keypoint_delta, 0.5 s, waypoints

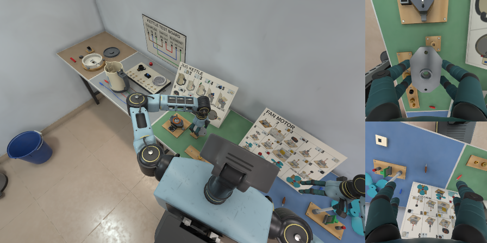R 575 750 151, -2 100 9, -89 -6 44, 112, tips 19 -66 131, 19 66 131, -19 66 131, -19 -66 131. L 118 876 535, 1 100 0, 70 -1 72, 53, tips 19 34 131, 19 -35 131, -19 -35 131, -19 34 131. Base. Camera 1020, 2 83 56, 100 -2 0

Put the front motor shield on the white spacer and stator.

R499500500501499500501500500t500500500i500500500m500500500r500500500 L366485614485500492512499509t500490499i500515498m500517497r500485498
